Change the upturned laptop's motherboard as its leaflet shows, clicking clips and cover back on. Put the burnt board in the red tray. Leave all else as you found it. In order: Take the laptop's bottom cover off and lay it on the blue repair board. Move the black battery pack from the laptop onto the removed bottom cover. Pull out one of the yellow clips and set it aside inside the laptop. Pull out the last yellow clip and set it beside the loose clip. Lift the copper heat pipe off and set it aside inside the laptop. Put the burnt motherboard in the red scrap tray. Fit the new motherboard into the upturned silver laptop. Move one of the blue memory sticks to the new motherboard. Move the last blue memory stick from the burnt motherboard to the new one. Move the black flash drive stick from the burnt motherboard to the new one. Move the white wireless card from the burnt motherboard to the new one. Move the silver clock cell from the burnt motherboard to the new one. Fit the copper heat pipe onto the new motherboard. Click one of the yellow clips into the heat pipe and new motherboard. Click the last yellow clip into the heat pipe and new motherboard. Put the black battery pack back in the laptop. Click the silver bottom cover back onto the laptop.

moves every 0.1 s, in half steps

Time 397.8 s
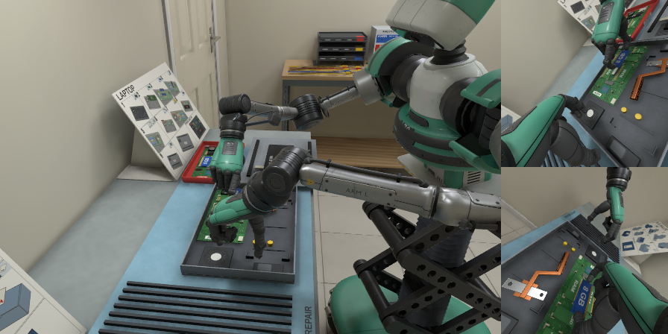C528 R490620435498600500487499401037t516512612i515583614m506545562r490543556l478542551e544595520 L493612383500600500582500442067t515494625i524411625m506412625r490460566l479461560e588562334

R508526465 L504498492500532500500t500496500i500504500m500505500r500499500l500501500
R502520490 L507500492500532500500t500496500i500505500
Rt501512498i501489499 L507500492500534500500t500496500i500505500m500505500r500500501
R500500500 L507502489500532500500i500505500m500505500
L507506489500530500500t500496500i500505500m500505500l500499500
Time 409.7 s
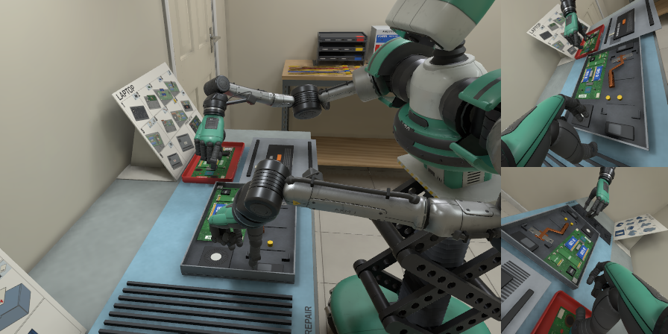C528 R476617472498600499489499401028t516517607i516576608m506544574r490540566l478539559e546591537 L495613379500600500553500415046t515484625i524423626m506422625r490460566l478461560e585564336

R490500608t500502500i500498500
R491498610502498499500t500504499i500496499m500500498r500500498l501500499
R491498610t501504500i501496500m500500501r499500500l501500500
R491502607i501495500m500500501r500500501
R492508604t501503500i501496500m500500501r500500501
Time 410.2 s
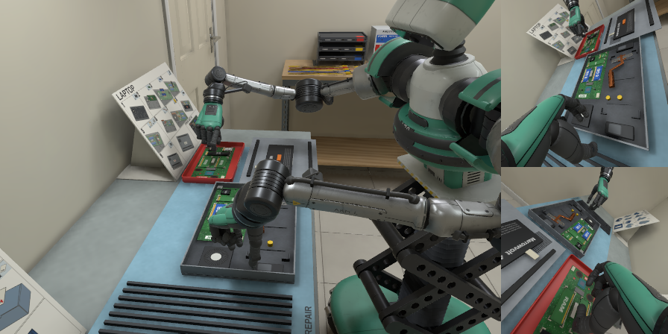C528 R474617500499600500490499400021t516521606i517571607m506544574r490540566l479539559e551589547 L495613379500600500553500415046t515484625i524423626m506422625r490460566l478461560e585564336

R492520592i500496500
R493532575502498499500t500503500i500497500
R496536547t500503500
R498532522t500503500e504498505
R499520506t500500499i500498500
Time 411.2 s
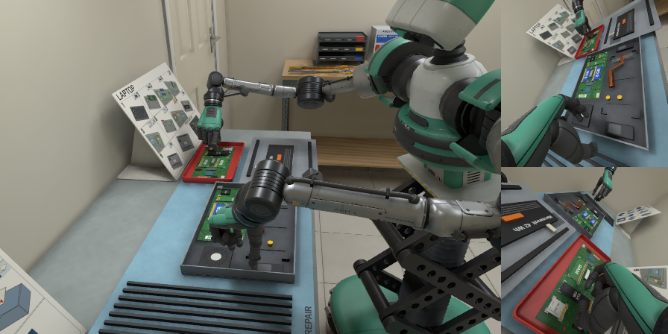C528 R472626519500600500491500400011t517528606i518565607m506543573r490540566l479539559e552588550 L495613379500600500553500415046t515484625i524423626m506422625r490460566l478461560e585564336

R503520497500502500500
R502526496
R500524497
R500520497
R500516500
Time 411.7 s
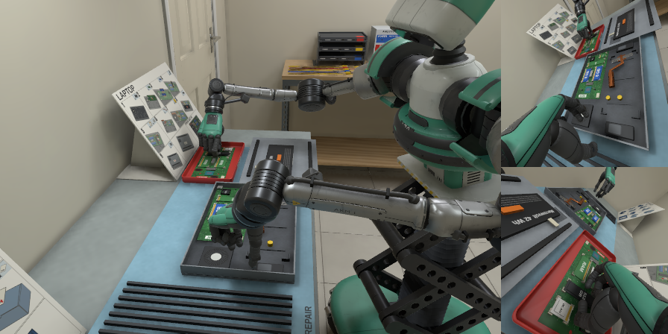C528 R472631518500600500490500400011t517528607i517566608m506543574r490540566l479539560e553590550 L495613379500600500553500415046t515484625i524423625m506422625r490460566l478461560e585564336

hold
hold
R501500502
Rt501505500i501495500
hold
Rt501503500i501495500
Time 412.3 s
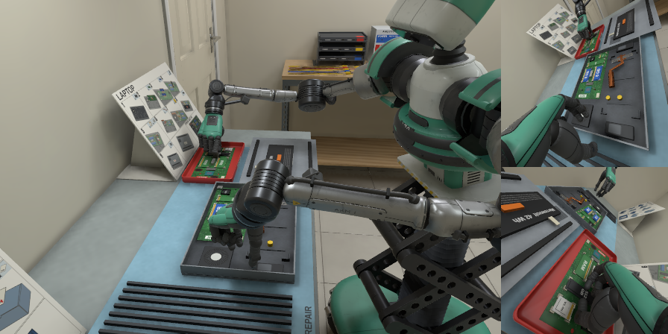C528 R472632518500600500490500400008t517531607i518564608m506543574r490540566l479539560e553590550 L495613379500600500553500415046t515484625i524423626m506422625r490460566l478461560e585564336

Rt500500499i500498499
Rt500502498i500496498m500500499r500500498l500500498
Rm500500497r500500497
Rt501504498i501496498l501500497
Rm500500497r500501498
Rr500501498l501501498
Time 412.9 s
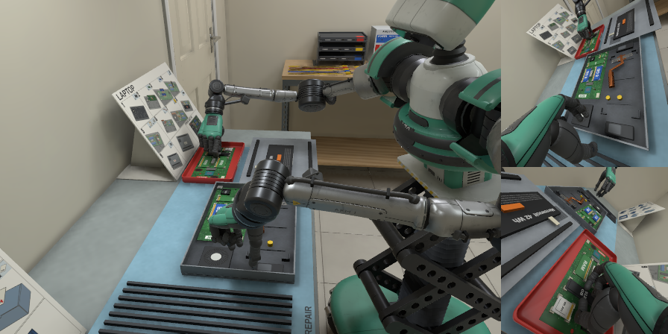C528 R472632518500600500490500400007t518531606i518562607m506544571r490541563l479539557e553590550 L495613379500600500553500415046t515484625i524423626m506422625r490460566l478461560e585564336

Rm500500498
Rt500503499
hold
hold
R500490500
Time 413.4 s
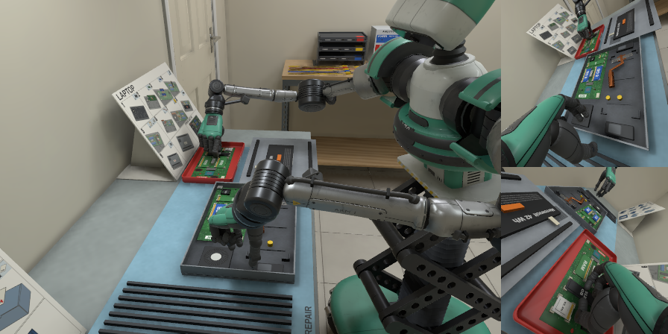C528 R472632518500600500490500400007t518531606i518563607m506544569r490541562l479540556e553590550 L495613379500600500553500415046t515484625i524423626m506422625r490460566l478461560e585564336

R502474499
R502456493
R505446483
R509442457
R515448429498502501500
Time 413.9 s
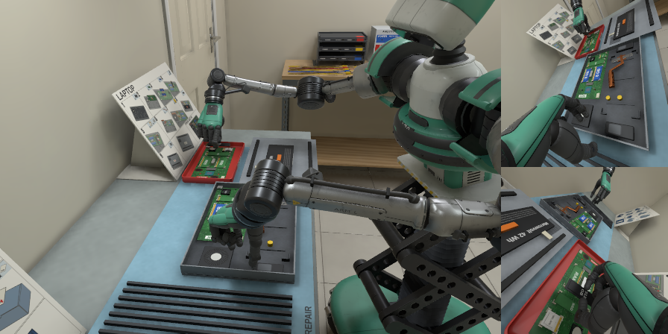C528 R473620512500600500490500400007t518531606i518562607m506544569r490541562l479540556e552588550 L495613379500600500553500415046t515484625i524423626m506422625r490460566l478461560e585564336

R521466406
R522486397
R521496393
R521500393
R524500393e489510473
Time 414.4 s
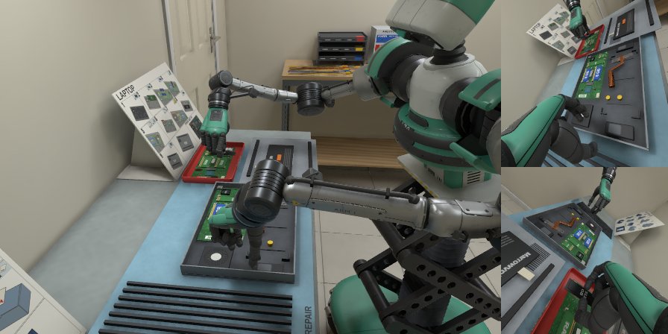C528 R478617489499600500489500401007t518531606i518562607m506544569r490541562l479540556e551592545 L495613379500600500553500415046t515484625i524423626m506422625r490460566l478461560e585564336

R524500393
R523498394498502501500
R520500394
R523502394
R521508396
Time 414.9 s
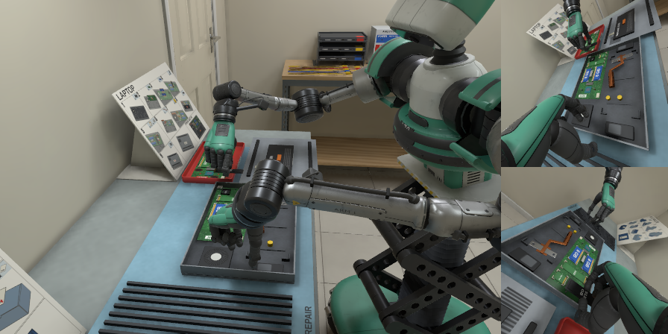C528 R485618459499600500488500401007t518531606i518562607m506544569r490541562l479540556e547594535 L495613379500600500553500415046t515484625i524423625m506422625r490460566l478461560e585564336

R520522407
R515534423
R511538453
R505532478498502501500
R502520496
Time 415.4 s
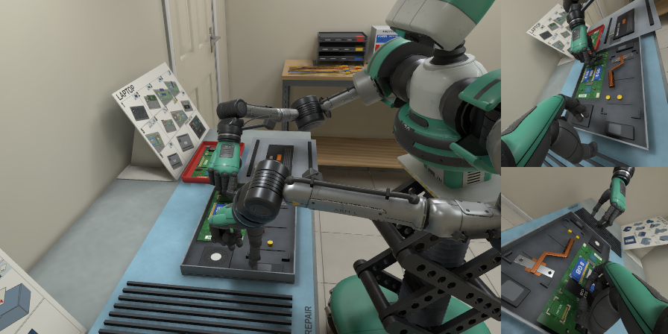C528 R488625445498600500487499401007t518531606i518562607m506544569r490541562l479540556e546598526 L495613379500600500553500415046t515484625i524423626m506422625r490460566l478461560e585564336

hold
hold
hold
R498504501501498502500
R498510501
R498514501500498500500
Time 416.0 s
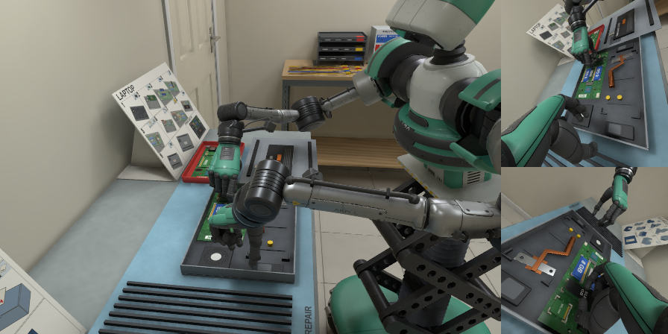C528 R488627445498600500488500401007t518531606i518562607m506544569r490541562l479540556e547598526 L495613379500600500553500415046t515484625i524423625m506422625r490460566l478461560e585564336

R498512501
R500510500
R500508500i500497499
Rt500501500i500499500
R500500500t500499500i500501500
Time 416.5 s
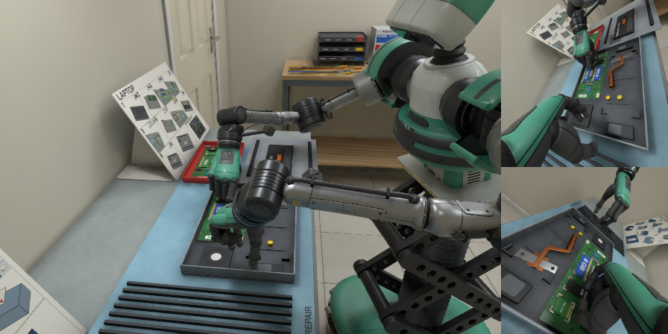C528 R487629446498600500488499401006t518531606i518563608m506544569r490541562l479540556e547599526 L495613379500600500553500415046t515484625i524423625m506422625r490460566l478461560e585564336

Rt500498500
Rt500497500i500502499
Ri500502500
Rm500500502r500500501l500500501
Rm500500503r500500502l500500502
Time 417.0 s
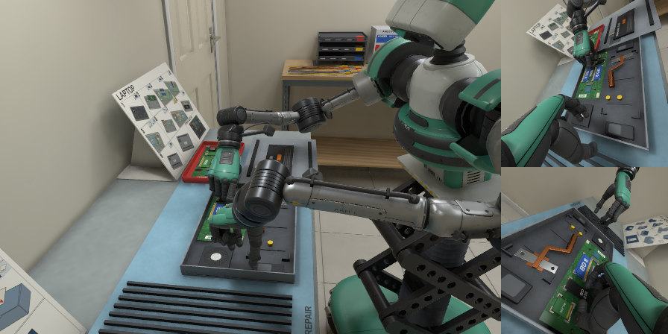C528 R487629445498600500488499401011t518528606i518565607m506543570r490541562l479540556e547599526 L495613379500600500553500415046t515484625i524423626m506422625r490460566l478461560e585564336

Ri499501500m500500504
R500492500m500500503r500500502l500500502
R500480500m500500502r500500502
R501468502500504500500l500499501
R502460506500512500500m500500501r500499501
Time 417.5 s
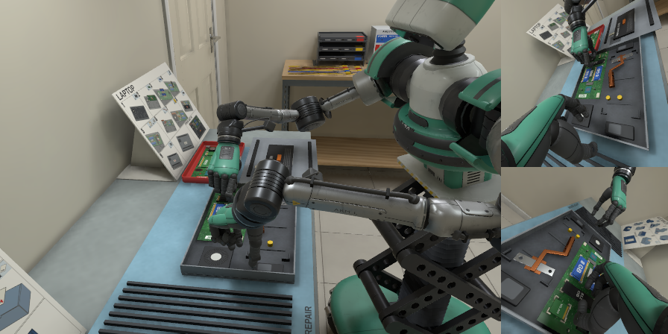C528 R487626445498600500488499401011t518528606i517566607m506543574r490541565l479540559e547598526 L495613379500600500553500415046t515484625i524423626m506422625r490460566l478461560e585564336

R501458520500520500500r500499501l500499501
R499460537500530500500
R497468551499536498500
R498480558499536498500
R496488565499536498500
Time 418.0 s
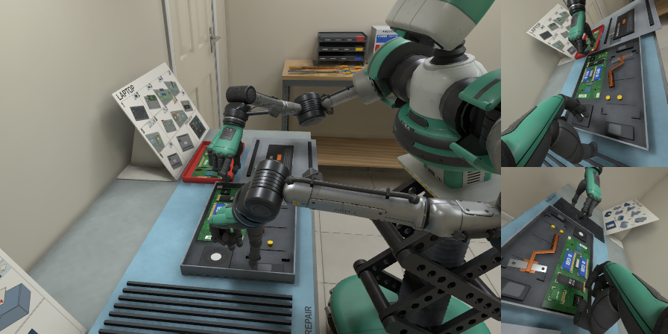C528 R487617455498600500463499407011t518528606i517566608m506543574r490540566l478539560e549598535 L495613379500600500553500415046t515484625i524423626m506422625r490460566l478461560e585564336

R497494572500538500500e526498558
R496496578500538500500
R497500582500536500500
R494500582499536498500
R494500582500538497500
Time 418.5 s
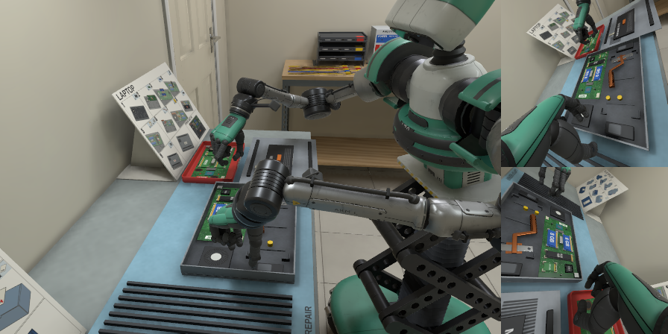C528 R485617477498600500432499427011t518528606i517566607m506543574r490540566l478539560e557597549 L495613379500600500553500415046t515484625i524423626m506422625r490460566l478461560e585564336

R496498581502538499500
R497498582500538500500
R497500582500536500500
R495500583500536500500
R494500582502538499500
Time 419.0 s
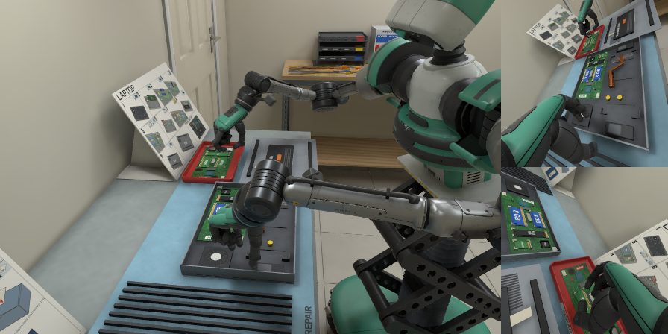C528 R484617496499600500413499450011t518528606i517566608m506543574r490540566l478539560e566595561 L495613379500600500553500415046t515484625i524423625m506422625r490460566l478461560e585564336

R494498582499538498500
R496500581499538498500i500499500
R496502578500536500500
R495504571502536499500
R495508563502538499500
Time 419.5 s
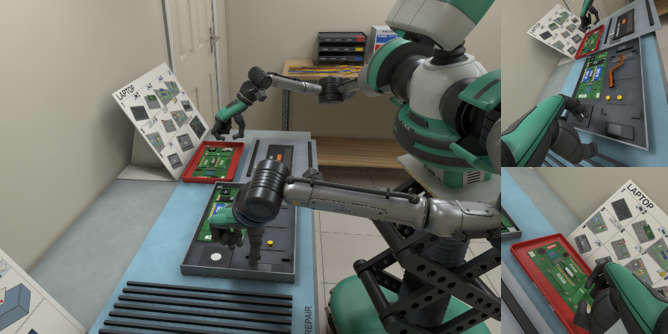C528 R482617516499600500402499481011t518528606i517565608m506543574r490540566l478539560e574592568 L495613379500600500553500415046t515484625i524423626m506422625r490460566l478461560e585564336

R496518555500538500500
R498528548500534500500
R499534537500528500500
R499530521500520500500
R499520508500510500500
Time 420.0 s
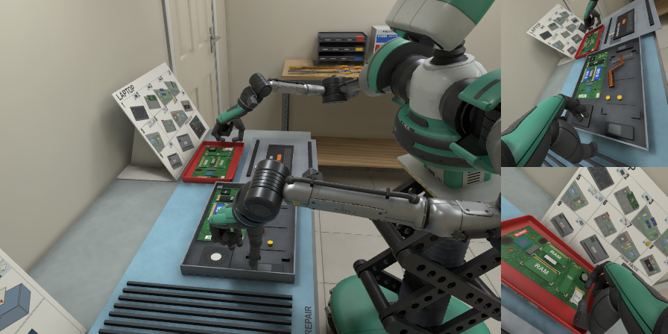C528 R481624527499600500400499509011t518528606i517565608m506543574r490540566l478539560e577592570 L495613379500600500553500415046t515484625i524423625m506422625r490460566l478461560e585564336

R500510500502504499500
hold
hold
hold
R500510503
R498520504500502500500
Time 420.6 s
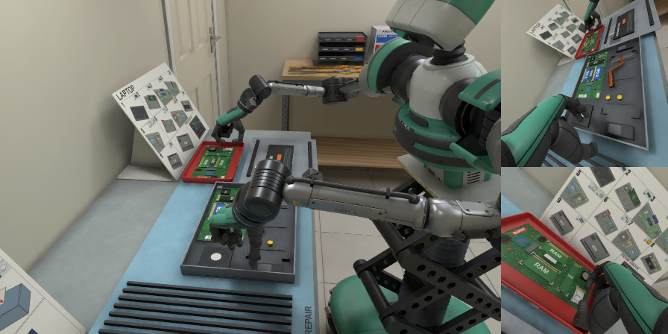C528 R481626527500600500401500510011t518528606i517565608m506543574r490540566l478539560e577593569 L495613379500600500553500415046t515484625i524423626m506422625r490460566l478461560e585564336

R498526504
R498522501498502501500
R500520500
R500516500500502500500
R500510500
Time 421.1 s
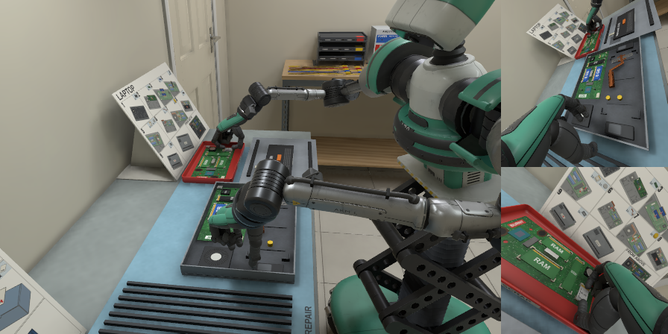C528 R481631528500600500401500512010t518529606i518565607m506543574r490540566l478539560e578594569 L495613379500600500553500415046t515484625i524423625m506422625r490460566l478461560e585564336

Rt500500501
hold
Rt500502501i500498501
Rt500504500i500496501
hold
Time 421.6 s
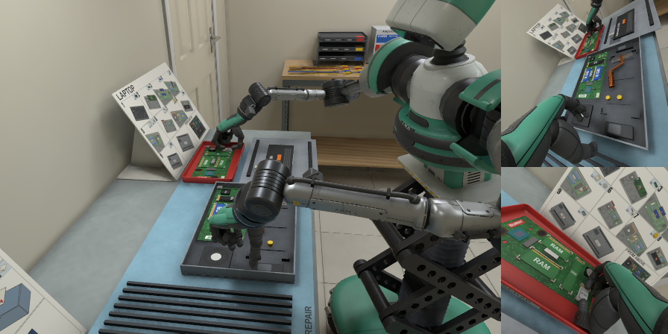C528 R481631528500600500401500512007t517531606i518563607m506543574r490540566l478539560e578595569 L495613379500600500553500415046t515484625i524423625m506422625r490460566l478461560e585564336

Ri500496501
Rt500498501i500496501
Rt500498500i500500501
Rt500501499i500499499m500500499r500500499l501500499
Rt501504498i501497498m500500497r500500497l501500497
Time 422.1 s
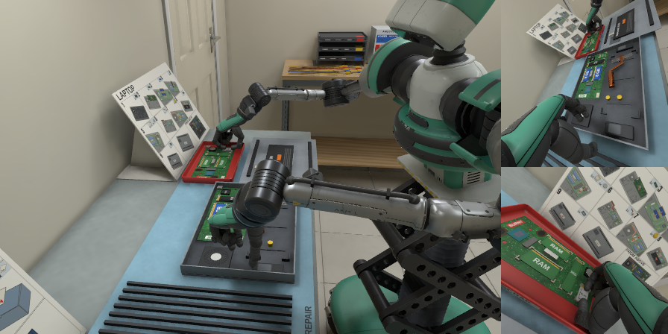C528 R481631528499600500401499512006t517531606i518560607m506543574r490540566l479539559e578595569 L495613379500600500553500415046t515484625i524423626m506422625r490460566l478461560e585564336

Rt501506498i501496498
Rt501505498i501495498m500500497r500500497
Rt500505498i500494498m500500497r500500497l501500497
Rm500500497r500500497
Ri501494498m500500497r500500497
